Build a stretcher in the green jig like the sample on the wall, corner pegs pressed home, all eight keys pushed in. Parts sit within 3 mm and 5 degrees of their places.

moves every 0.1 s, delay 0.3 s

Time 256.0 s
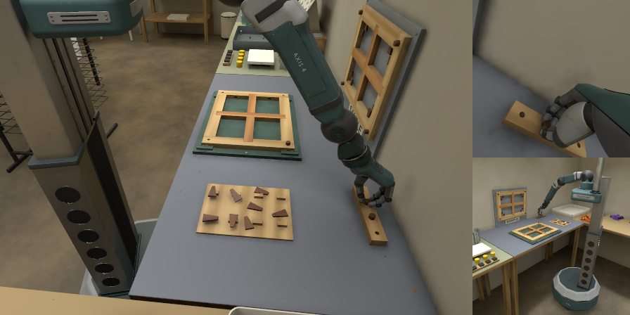C538 R584633377500600500595500469003t515541623i524559625m505558624e499515401

R500489500t499482507i501503502m501509505
R500484500t499483506i501502501
R500484500m501508504
R500490500
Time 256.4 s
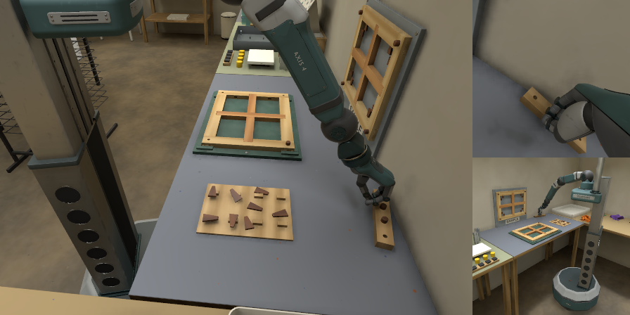C538 R584631377500600500595500469000t517552619i524556625m506550621e500512401

hold
hold
R503499495498501494500
R506498490496501488500
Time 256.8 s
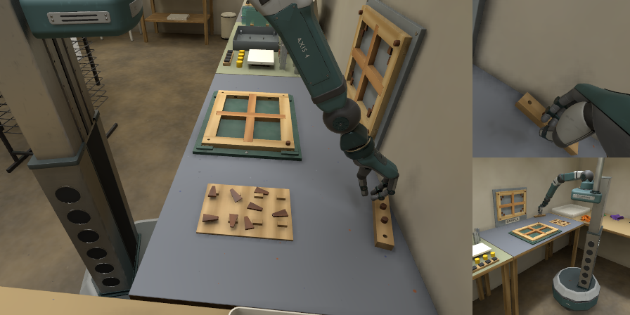C538 R584626377500600500595500469006t515537624i524558625m507558625e501507400

R508499487495502484500
R509500485495502482500
R510501485494502482500
R510503488494501483500
